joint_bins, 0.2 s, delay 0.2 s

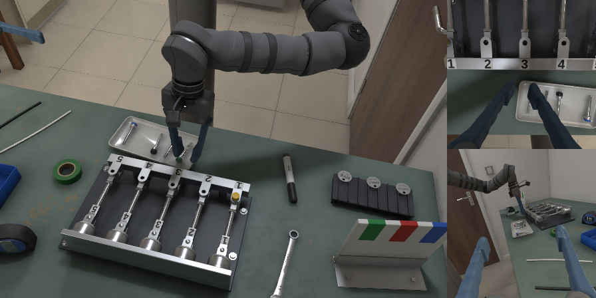R joints 8 65 -23 95 -49 78 -121, 451 -270 158, 16 98 -8, 99 -16 -2, 124. L joints 59 43 -64 109 101 -118 -85, 528 208 77, 16 2 -99, -5 -100 -3, 25. Camera 1017 443 738, -61 -19 -77, -34 94 4

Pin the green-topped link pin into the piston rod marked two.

128 128 128 128 128 128 128 255 133 117 121 103 152 119 121 52
